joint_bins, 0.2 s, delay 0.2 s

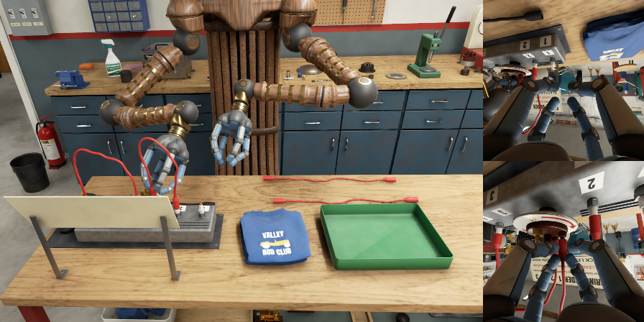R joints 55 60 -92 123 6 -94 33, 779 -270 176, 77 -30 -56, 63 49 61, 18, tips 0 -26 179, 25 0 179, 6 11 176, -16 -7 177. L joints 31 76 -99 132 18 -88 41, 670 -49 210, 79 -22 -57, -20 79 -58, 31, tips 0 26 179, 25 1 179, 0 -25 179, -25 0 179. Torso joints 357. Base. Camera 1666 50 787, -86 -4 -51, -3 100 -3

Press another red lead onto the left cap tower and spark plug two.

128 126 125 127 125 129 129 8 128 128 128 128 128 128 128 128 128 128 128 128 128 128 128 128 128 128 128 40 128 128 128 128 128 128 128 128 128 128 128 128 128 128 128 128
